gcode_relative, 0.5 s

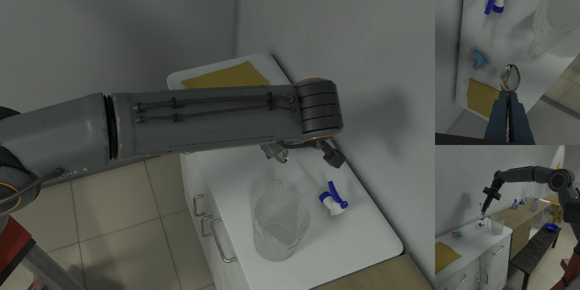R 486 567 235, -26 45 -86, -52 -81 -27, 5. Camera 594 41 869, -27 56 -78, 90 43 0

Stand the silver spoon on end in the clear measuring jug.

G91 G1 X40.7 Y-71.2 Z36.4 A0.3 B23.5 C-13.6 S0.4
